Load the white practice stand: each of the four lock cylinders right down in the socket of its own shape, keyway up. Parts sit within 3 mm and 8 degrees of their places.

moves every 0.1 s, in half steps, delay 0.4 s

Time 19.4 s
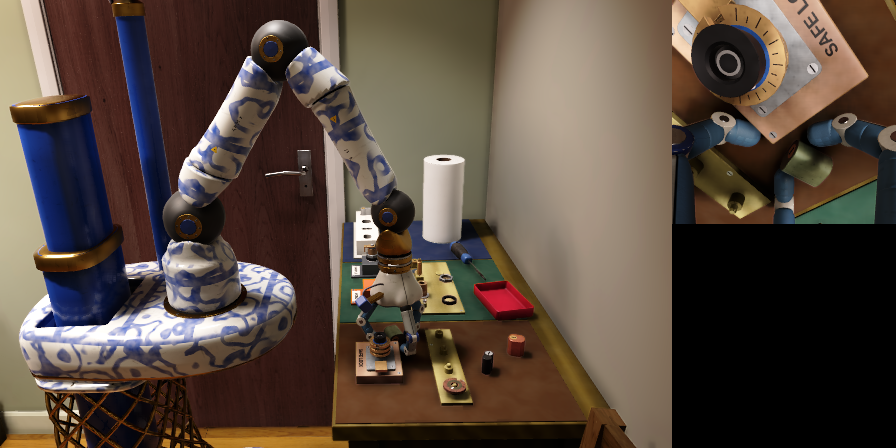C520 R520637455502600493470508595043t500470633i526515633m474515633e474509478

Rt500498499m501500499
Rt500498499i499500499m501500499
hold
hold
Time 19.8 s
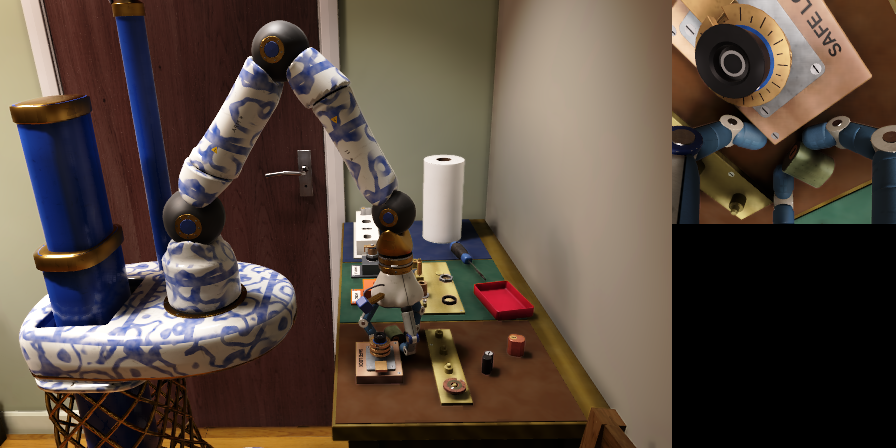C520 R520637455502600493470508595033t500476633i521512633m478512633e475509478

hold
R503500505
R507498507
R507496509
R505496507502500500500
R503492505506500503500
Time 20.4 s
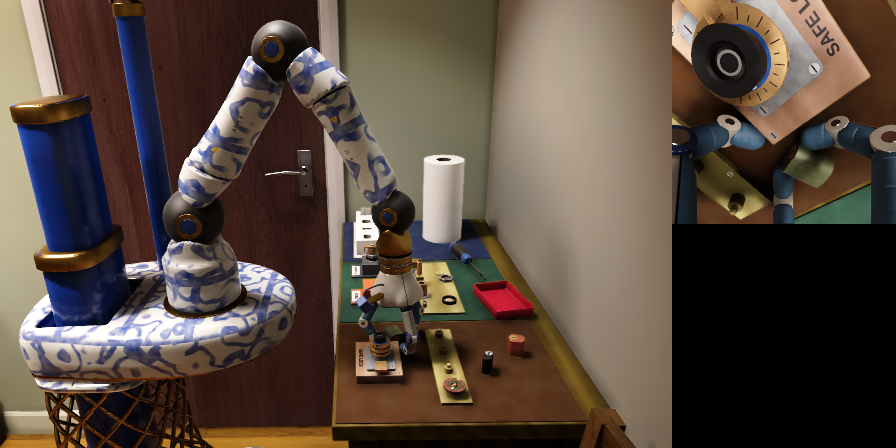C520 R520637455502600493470508595033t500475632i521512632m478512632e475509478

R502490502512500504500
R500488502517500505500
R497488504521500505500
R497488508523500508500
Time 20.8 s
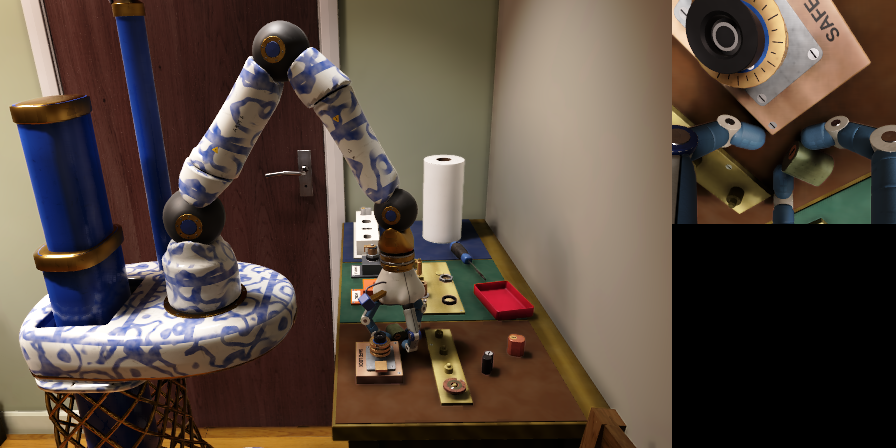C520 R522637457502600493470507595033t500475632i521512632m478512632e475509479

R497490508521500507500
hold
R500498502504500501500t500501500m502499500
hold
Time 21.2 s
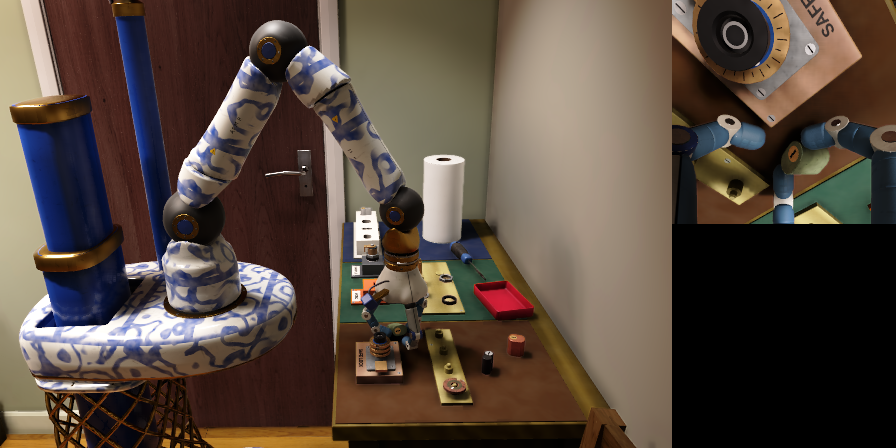C520 R521635458499600504470496595034t500475632i521512632m478512632e474509474

Rt500505501i496498501m504498501
Rt500510501i492495501m508496501
Rt500511501i490494501m510494501
Rt500505500i498499500m502499500
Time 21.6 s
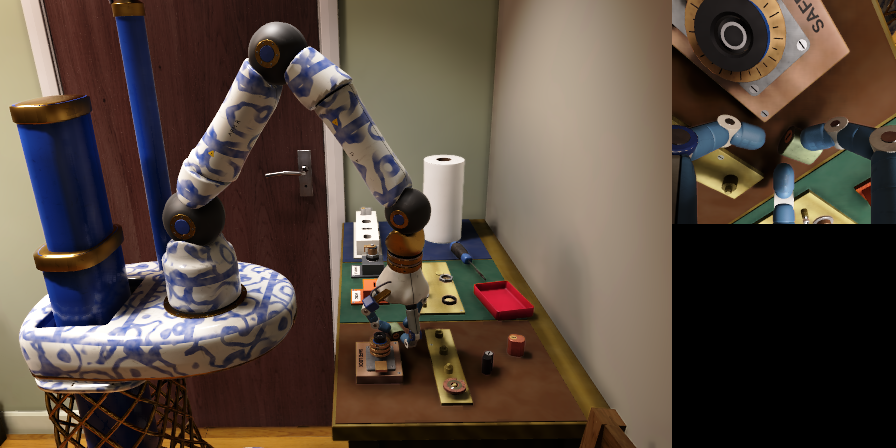C520 R521633459496599513470486594032t500475632i520512632m479512632e475510470

Rt500496499i500501498m500500498
hold
Rt500501499i497498499m504498498
Rm504498500
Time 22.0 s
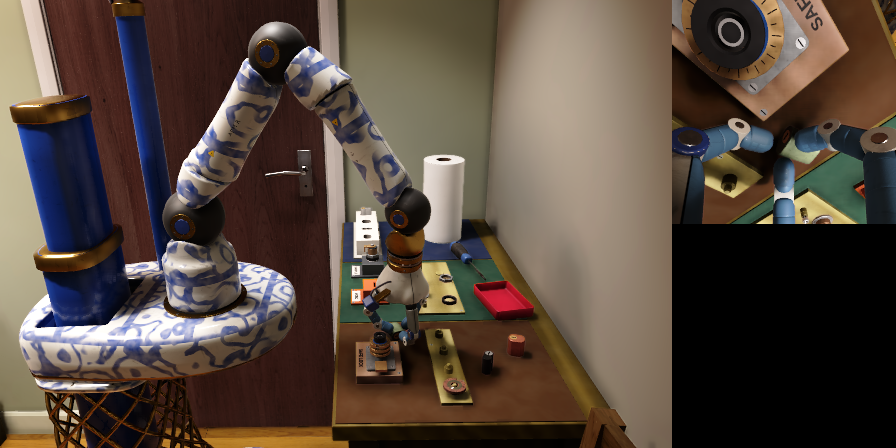C520 R521633459496599514470486594019t500483633i516508633m484509634e475509470

Rt500502501i500500501m500500501
Rt500504501i497499501m503499501
Rt500504501i497499501
hold
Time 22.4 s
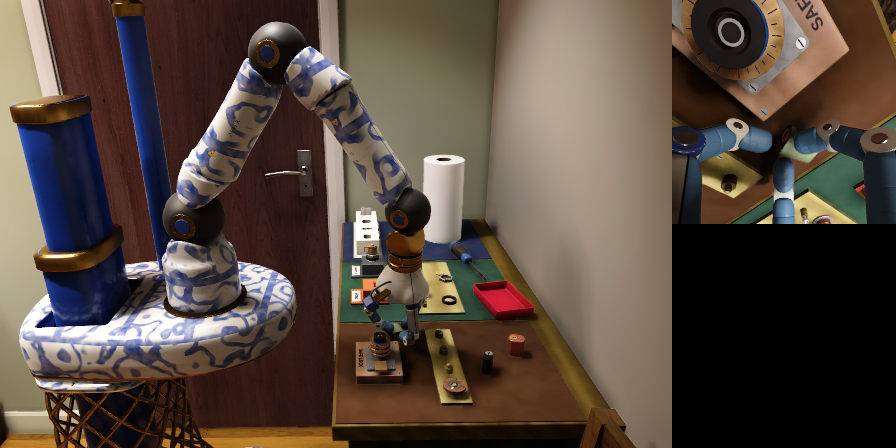C520 R521633459496599514470486594019t500481632i515509631m485508632e475510470

Rt500501499i499499499m502499499
Rt500501499i499499499m502499499
hold
hold
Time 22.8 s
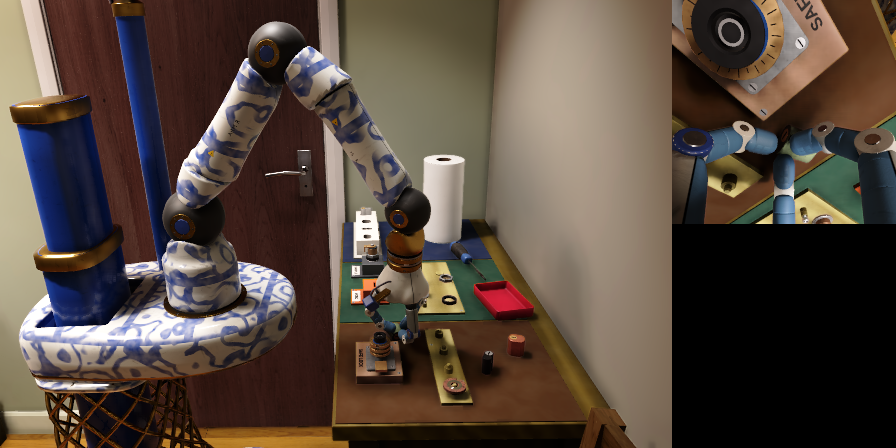C520 R521633459496599514470486594011t500486633i511507632m489507632e475509470

Rt500499500m500500501
R500498498496500499500t500494501i506503502m494503502
R500496498486498496500t500485503i513508502m487508502
R500496498479498493500t500483502i516509502m484509501
R501498496475496492500i512507500
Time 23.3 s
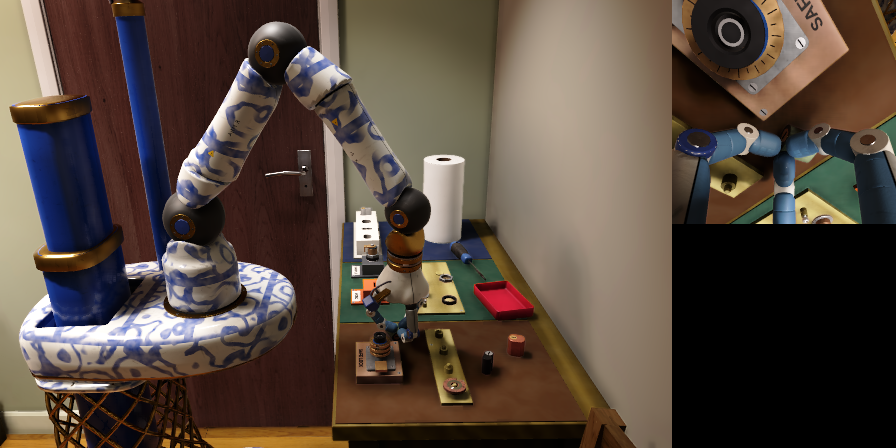C520 R521633459496599514470486594006t500488632i509505631m491505631e475510470

R501498496475496492500
R500498498483498495500
Rt500500499
R500500498498500500500
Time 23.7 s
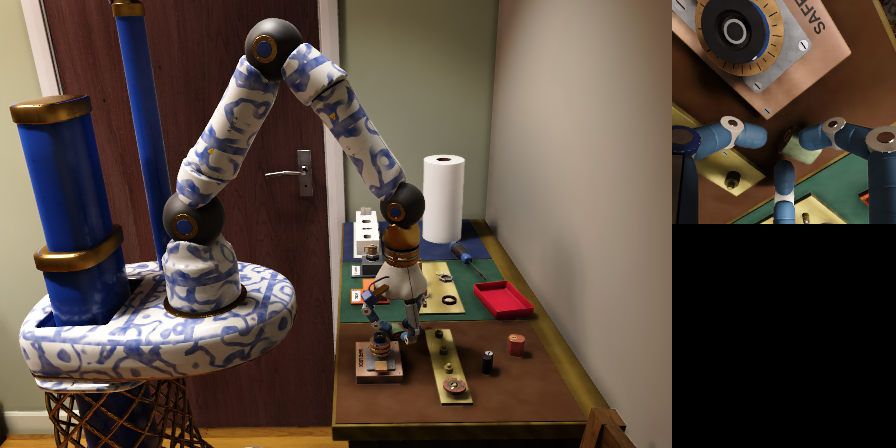C520 R521633459499600503469497595034t500473634i521512633m479512633e473508474

Rt500500499
R500502500
R500508500
R500514500
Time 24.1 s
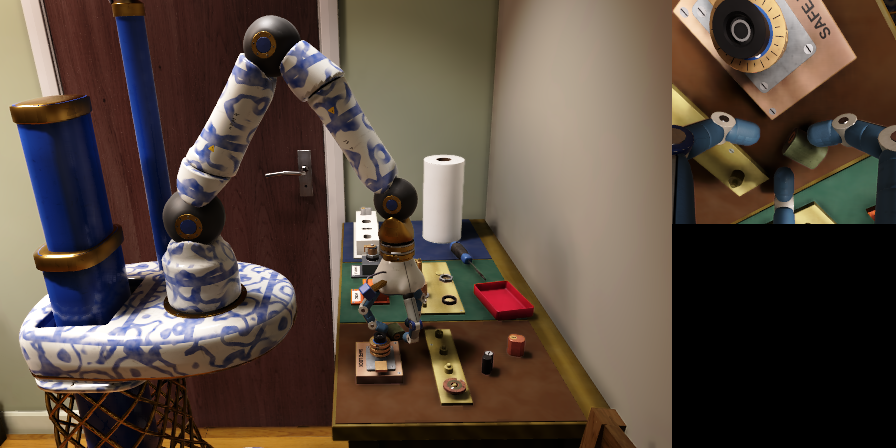C520 R521632458502600493468507594043t500470634i526515632m475515633e471507479

R500516500
R500514500
R500512500
R500508500
R500504500
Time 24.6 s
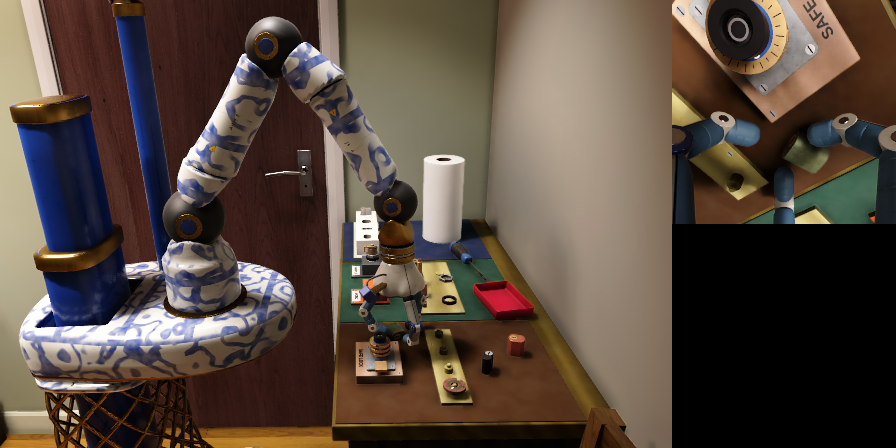C520 R521634458502600493468507594043t500470633i526515632m475515633e473508479

R500502500
hold
hold
Rm499500500
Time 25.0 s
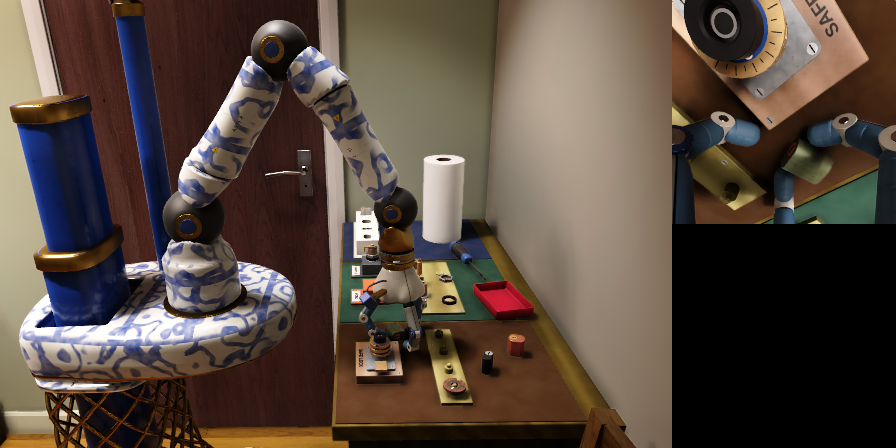C520 R521637458502600493468507594043t500470633i526515632m475515633e475509478

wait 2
R498502498t500506500i496498500m504498500
R498504498
Rt500506500i496498500
R500504500t500504500i496498501m504498501
Rt500500499i499499501m502499501
Ri499499500m501499500
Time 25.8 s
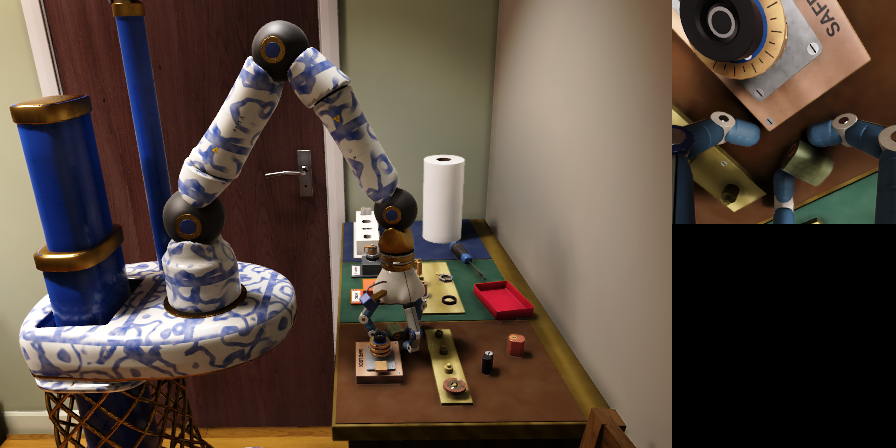C520 R521637458502600493468507594042t500471633i525515632m474514632e475509478

Rm501500499
R498504500
hold
R500502500
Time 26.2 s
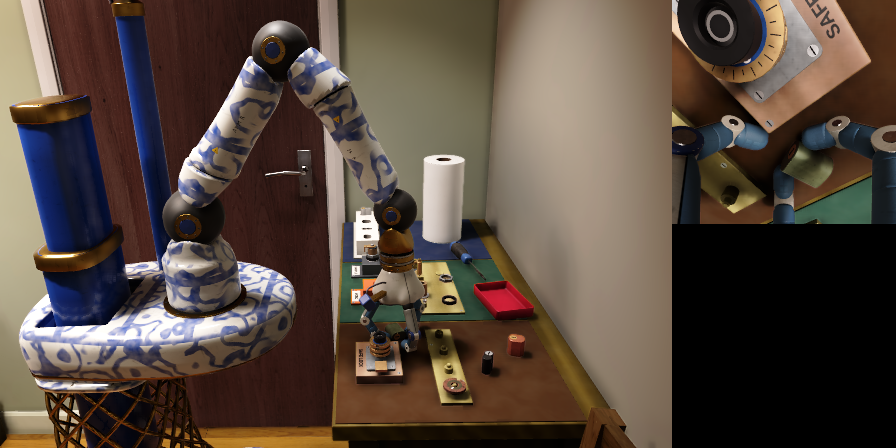C520 R521637457502600493468507594032t500477632i521512632m479512632e475509478

hold
R500500500
R500498500
R500494500506500501500
R498490502512500504500
R498490502517500507500
R499490504521500507500
R499490506521500505500e504504474
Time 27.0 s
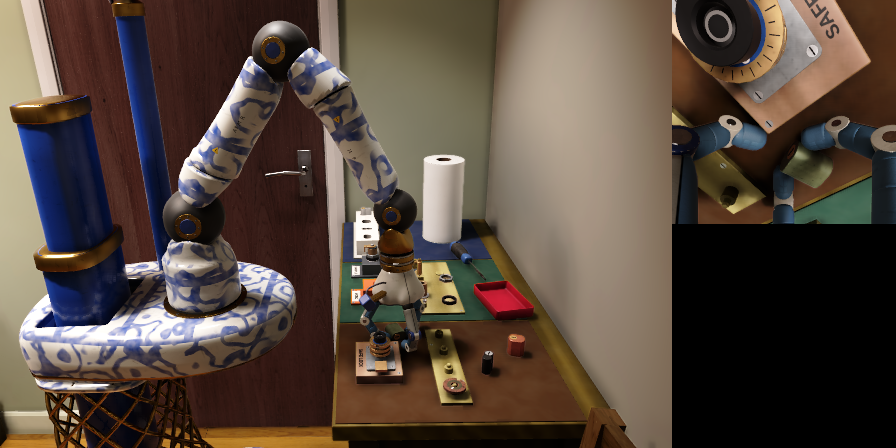C520 R521637457502600493468507594033t500476632i521512632m478512632e475509478

R499492508521500505500t500501500i498499499m502499500
hold
hold
R498498500502500500500t500504501i497499501m503498501
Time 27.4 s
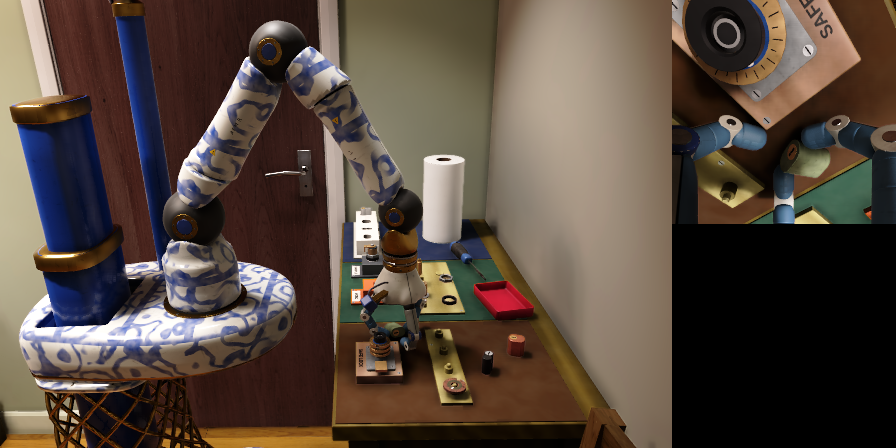C520 R521635458498600504468495595033t500476632i522512632m478512632e474509473

Rt500509501i492496501m507496501
Rt500511501i490495501m505497501
R500502500t500500499i499500499m502500499
Rt500495499i498501497m503500497
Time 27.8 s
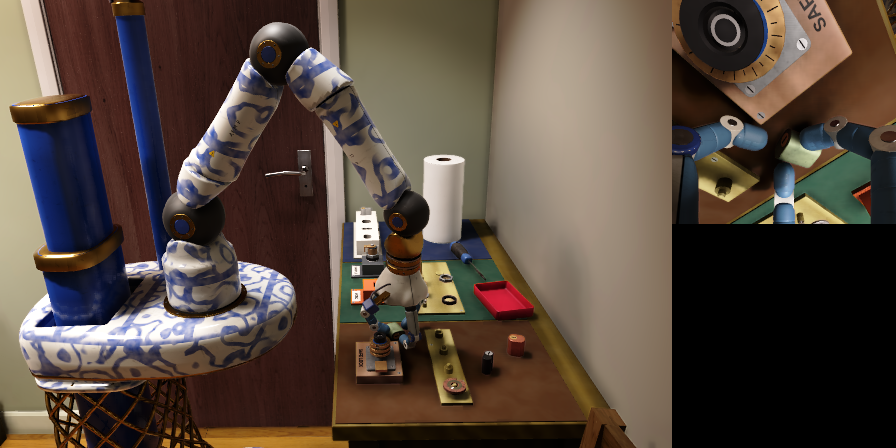C520 R521634460496599513468486594030t500476632i520511632m480512632e475510470

Ri499501497
hold
hold
hold
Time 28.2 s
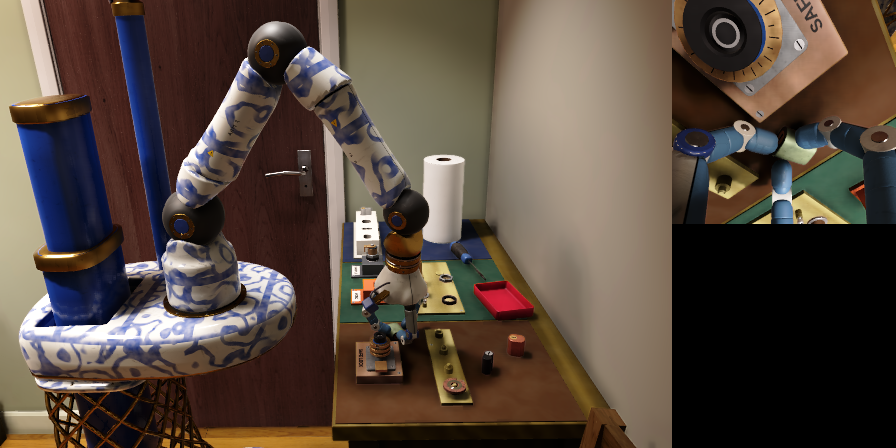C520 R520634460496599514468485593022t500485633i518509634m480509634e475509470

hold
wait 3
R500500500
R500492500
R500484502
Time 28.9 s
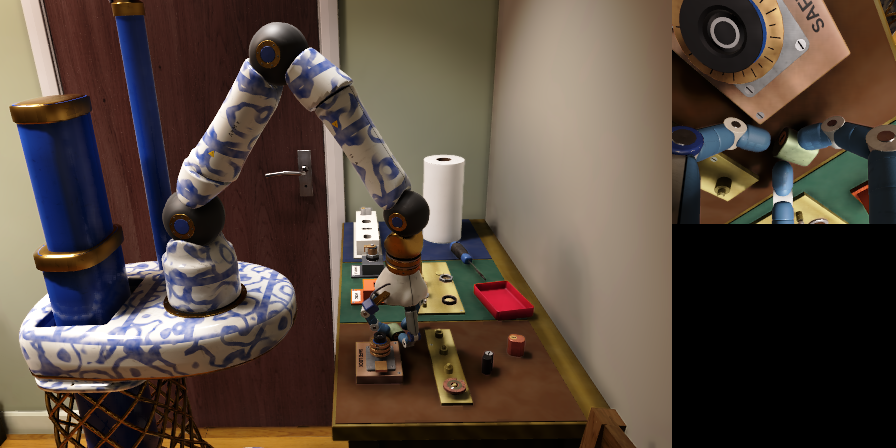C520 R520634460495599514468485593027t500479632i520510632m480510632e475510470

R500482502t500501500i498500500m502499500
R500486502
R500492502t500502500i499500501m501500501
Rt500505501i497498501m503498501
R500498500i497498501m504498501
Rt500504500i496498500m504498500
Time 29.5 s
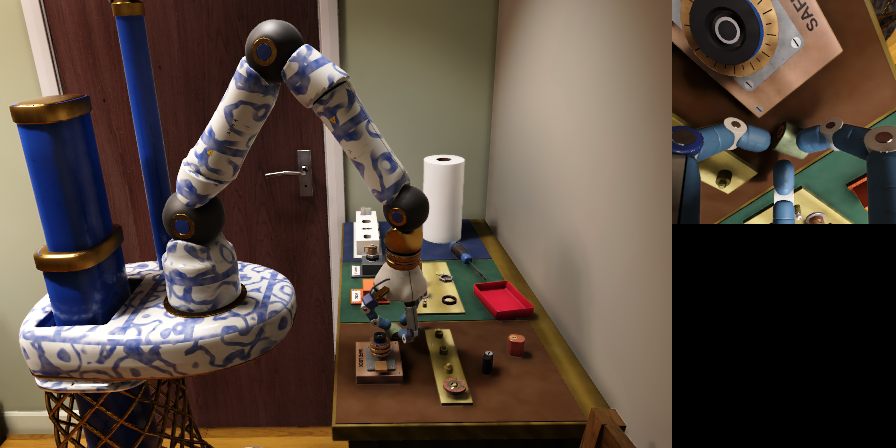C520 R520632460495599514468485593024t500479632i517510631m483510631e473509470

Rt500504500i496498500m505498500
Rt500504500i496498500m504498500
Rt500502500i499499500m501499500
Rt500501499i498498499m502498499
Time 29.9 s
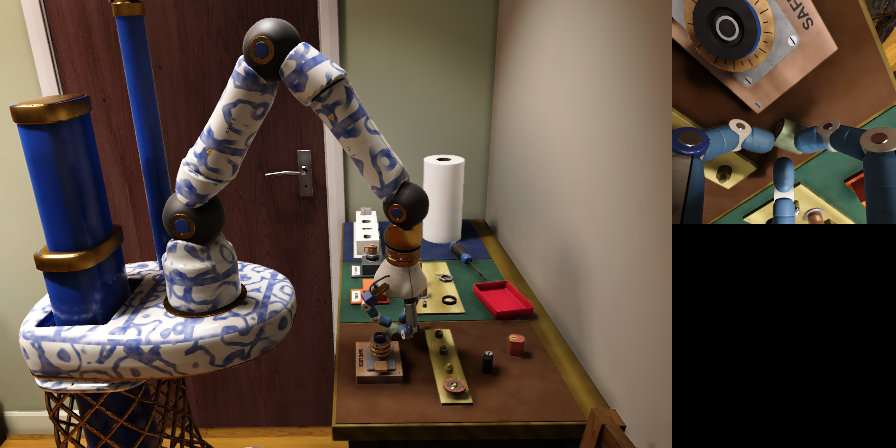C520 R520631460495599514468485594018t500483633i515509633m485508633e473508470

R500500500498500500500t500497500i502501500m497502500
R500500500492500499500t500491500i507504500m492505500
R500500500486498496500t500486500i512507500m487508500
R502500498481498493500t500485502i513508500m487508500
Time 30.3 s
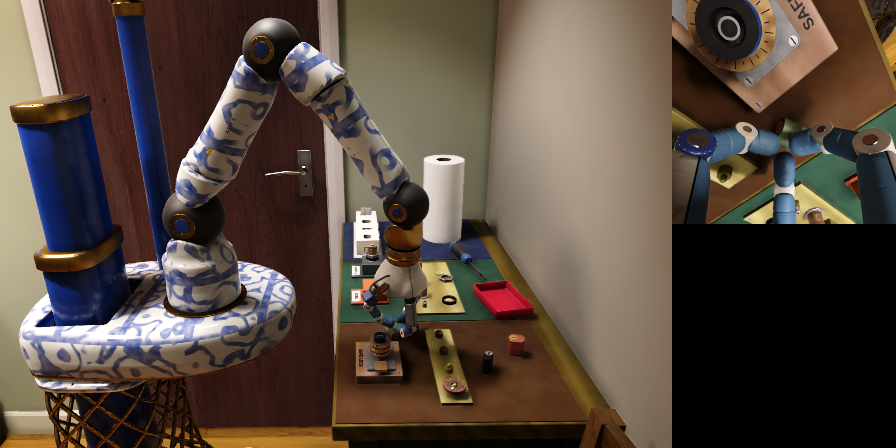C520 R520631460495599514468485594009t500487633i511507633m490506633e473508470

R501502494479498493500
R502504490479500493500t500495501
R504504490483500495500
R503502494490500496500t500500498m499500500
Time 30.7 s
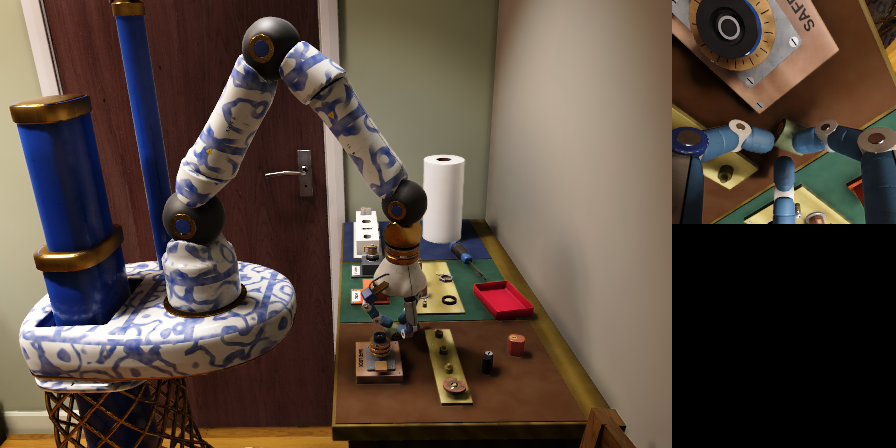C520 R520631460497600509467490594022t500480632i516509632m484510632e472507472

hold
R500500498498500500500
R500500500
hold
